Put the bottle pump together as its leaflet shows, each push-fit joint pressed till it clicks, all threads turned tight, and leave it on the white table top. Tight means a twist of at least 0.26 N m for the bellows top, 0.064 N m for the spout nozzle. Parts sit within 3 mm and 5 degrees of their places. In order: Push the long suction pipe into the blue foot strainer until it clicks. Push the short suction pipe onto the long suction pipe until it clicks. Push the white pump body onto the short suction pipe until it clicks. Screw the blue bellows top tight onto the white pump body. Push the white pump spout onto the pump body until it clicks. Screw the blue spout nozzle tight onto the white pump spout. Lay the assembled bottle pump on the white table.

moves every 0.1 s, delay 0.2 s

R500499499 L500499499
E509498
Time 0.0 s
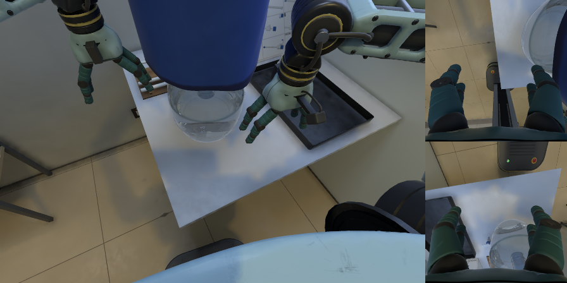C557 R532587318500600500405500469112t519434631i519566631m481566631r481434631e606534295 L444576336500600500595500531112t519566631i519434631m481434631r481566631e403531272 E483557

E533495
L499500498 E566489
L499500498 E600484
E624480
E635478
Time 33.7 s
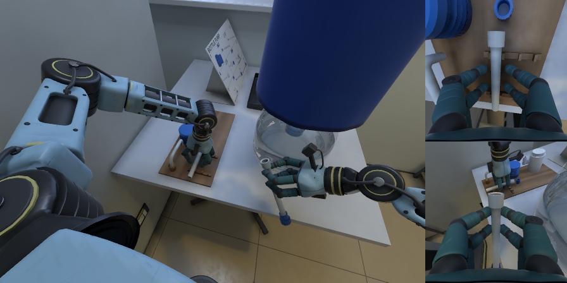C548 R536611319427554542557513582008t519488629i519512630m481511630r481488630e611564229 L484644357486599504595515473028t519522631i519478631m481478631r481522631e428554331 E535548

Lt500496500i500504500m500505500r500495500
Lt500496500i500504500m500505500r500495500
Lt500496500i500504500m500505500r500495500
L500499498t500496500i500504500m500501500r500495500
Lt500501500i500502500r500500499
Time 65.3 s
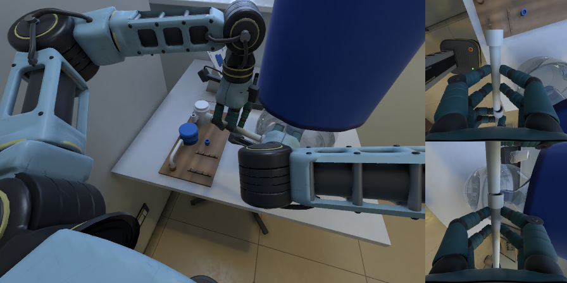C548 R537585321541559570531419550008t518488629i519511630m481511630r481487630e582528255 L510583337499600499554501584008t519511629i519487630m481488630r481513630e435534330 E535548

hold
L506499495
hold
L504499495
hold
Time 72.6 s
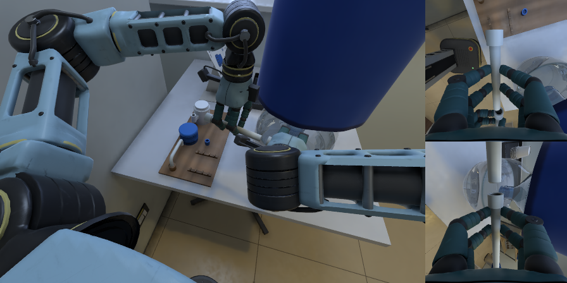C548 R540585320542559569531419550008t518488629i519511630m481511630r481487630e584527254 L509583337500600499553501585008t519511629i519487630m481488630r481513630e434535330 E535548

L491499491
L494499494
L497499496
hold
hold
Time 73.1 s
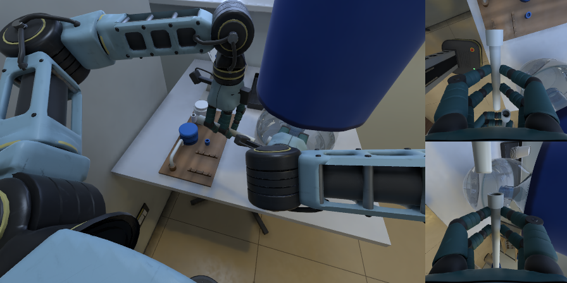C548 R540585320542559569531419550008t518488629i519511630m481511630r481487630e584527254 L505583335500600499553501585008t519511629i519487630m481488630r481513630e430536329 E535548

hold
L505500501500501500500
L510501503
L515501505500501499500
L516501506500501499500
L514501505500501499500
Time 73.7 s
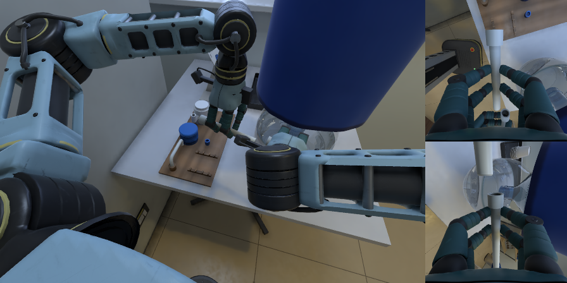C548 R540585320542559569531419550008t518488629i519511630m481511630r481487630e584527254 L507583335499600499554501584008t519511629i519487630m481488630r481513630e431535329 E535548

L511500503
L508500501
L506500498
L506500496
L507499495
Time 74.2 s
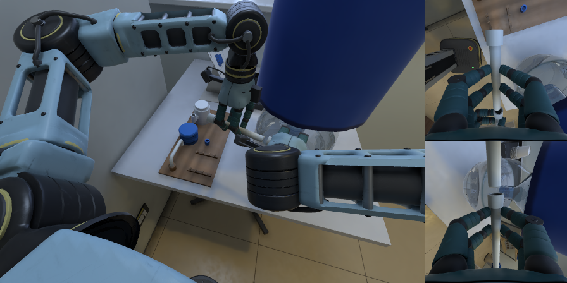C548 R540585320542559569531419550008t518488629i519511630m481511630r481487630e583527254 L511584337500600498555501584008t519511629i519487630m481488630r481513630e435535331 E535548

L508499494
L508499494
L508499494
L508499494
hold
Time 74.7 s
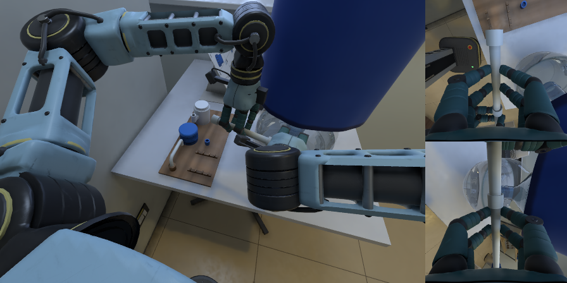C548 R540585320542559569531419550008t518488629i519511630m481511630r481487630e583527254 L514584336500600499555501584008t519511629i519486630m481488630r481513630e438534331 E535548

L503500496
hold
hold
L500499498500501500500
hold
hold
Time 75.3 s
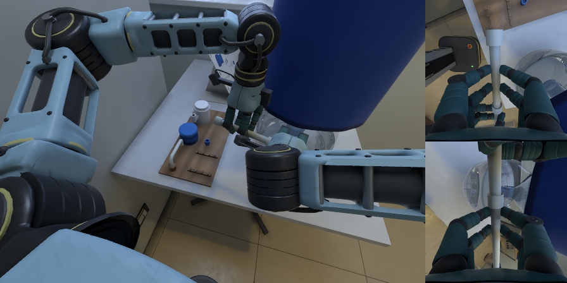C548 R540585320542559569531419550008t518487629i519511630m481511630r481487630e583527254 L516584335500600499555501584008t519511629i519486630m481488630r481513630e440534331 E535548

hold
L506499495e506496500
L512499491e511494500
L517499488
L518500487
L520499485
L520499484
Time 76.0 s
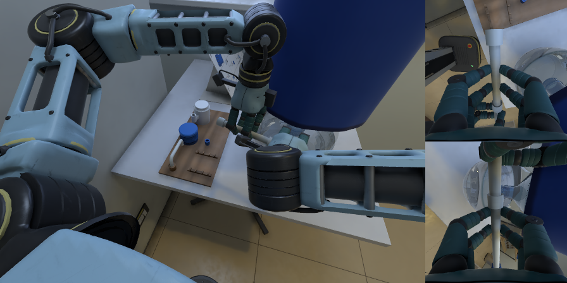C548 R541585320543559569531419550008t518487629i519511630m481511630r481487630e584527254 L518584334500600499555501584008t519511629i519486630m481488630r481513630e442533331 E535548

R499499499500500500500 L499499499500500500500
R500499499500500500500 L500499499
hold
hold
R500500499
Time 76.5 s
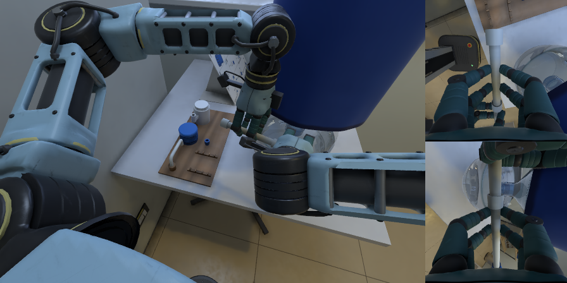C548 R543585319543559569531419550008t518487629i519511630m481511630r481487630e585527253 L520584333499600499554501584008t519511629i519486630m481488630r481513630e444532332 E535548

hold
L500500498
L498500498
L498499499
L498499499
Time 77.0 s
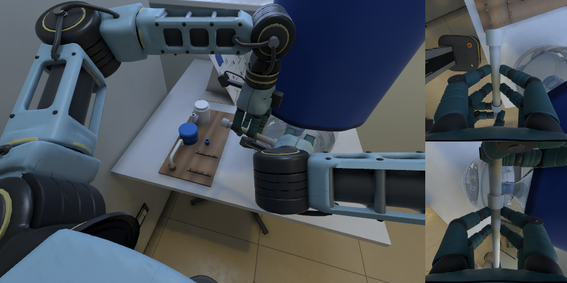C548 R543585319543559568531419550008t518487629i519511630m481511630r481487630e585527252 L520584333499600499554501584008t519511629i519486630m481488630r481513630e444532332 E535548

L498499500
hold
hold
hold
L498499499
L497499500
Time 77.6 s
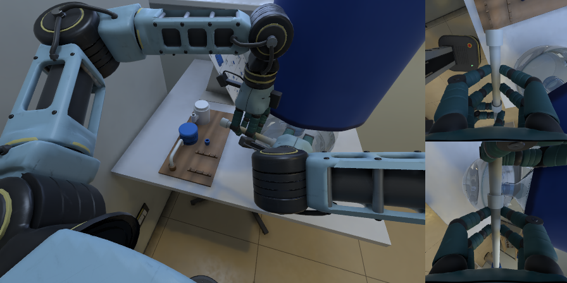C548 R543585319543559568531419550008t518488629i519511630m481511630r481487630e585527253 L520584333499600499555501584008t519511629i519486630m481488630r481513630e444532332 E535548

hold
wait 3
L500500498t500485492i500525487m500525486r500476487
L501500498t501500500i500499500m500501500r500501500
L501499497t500502500i500498500m500498500r500502500
L501499498t500503500i500496500m500496500r500503500
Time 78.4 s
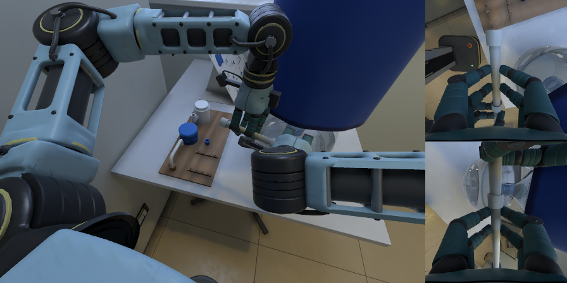C548 R542585319543559568531419550008t518487629i519511630m481511630r481487630e585527253 L519584333499600499555501584009t519512629i519486630m481488630r481513630e443533332 E535548

Lt500510500i500490500m500488500r500510500
L500497499t500526500i500477500m500475500r500525500
L500489499t500533500i500471500m500470500r500532500
L500480500t500523501i500478500r500523500
L496471506501503500500i500487500r500512500
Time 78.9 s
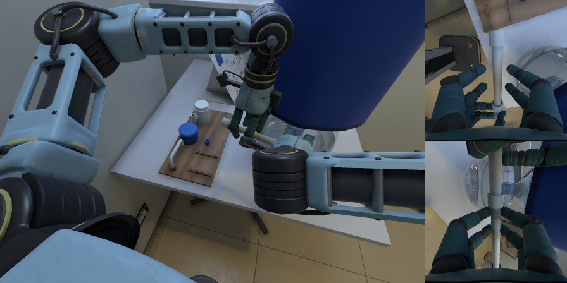C548 R543585319543559568531419550008t518487629i519511630m481511630r481487630e585527253 L520583333499600499555501584044t519531630i519471631m481471631r481530631e444532332 E535548

L490467515503506500500
L479470531504512500500m500498500
L469476545506518500500
L462483556508523500500
L459489562509526500500e472506495
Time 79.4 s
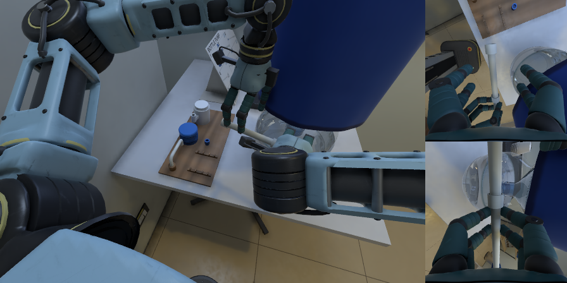C548 R543585319543559568531419550008t518487629i519511630m481511630r481487630e585527253 L516573339499600502561499579078t519548631i519453631m481453631r481547631e442530331 E535548

L460497565510527501500
L461505566510528502500
L464514566511528503500
L467522565511529504500
L470530564512529505500
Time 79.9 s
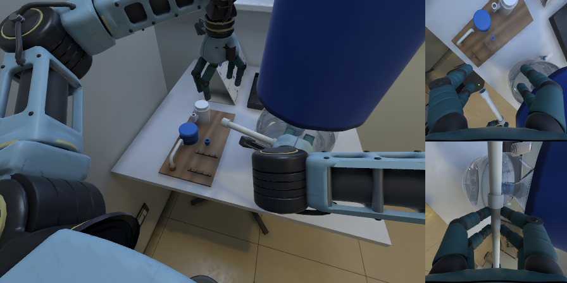C548 R543585319543559568531419550008t518487629i519511630m481511630r481487630e585527253 L500570365502599512585492552078t519548631i519453631m481453631r481547631e432533329 E535548

L473537563512528505500
L478545560512528505500
L481552557512527505500
L485558553512526506500
L488561548511524506500e509519506
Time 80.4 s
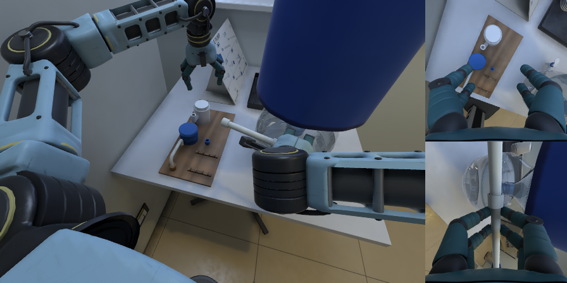C548 R543585319543559568531419550008t518487629i519511630m481511630r481487630e585527253 L490584390504597524599492515078t519548631i519453631m481453631r481547631e428539329 E535548

L491561539510519505500e511516506
L494558528508514504500e510518505
L496547516e508516504
L498534507503505501500e505512502
L500520501
